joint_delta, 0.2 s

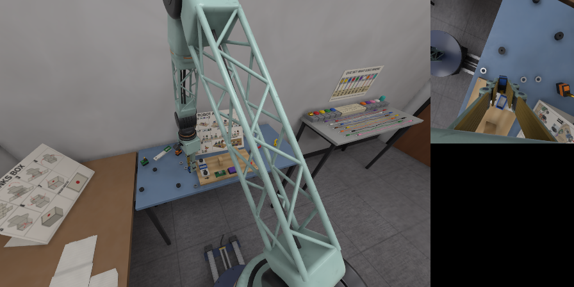R joints -11 42 118 3 19 82, 686 129 99, 0 2 -100, 96 27 0, 23. Torso joints 149. Base. Camera 60 184 826, 71 -23 -66, -31 -95 0

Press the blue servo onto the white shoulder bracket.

R541502484466514602478 B500500500
